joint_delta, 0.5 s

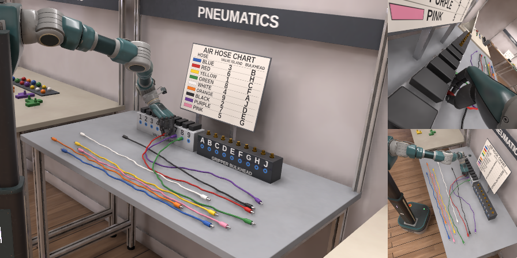R joints 43 66 -76 57 61 -86 141, 338 -631 54, -7 -4 -100, -79 -61 8, 8, tips 14 30 125, 23 54 125, 5 53 125, -10 43 56, -22 42 51. Torso joints 893. Base. Camera -1469 -252 714, 91 -25 -32, -25 -97 6

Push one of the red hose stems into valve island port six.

R495490504491475513572492t502528489i498489496m500484491r500500500l500500500 B500500500
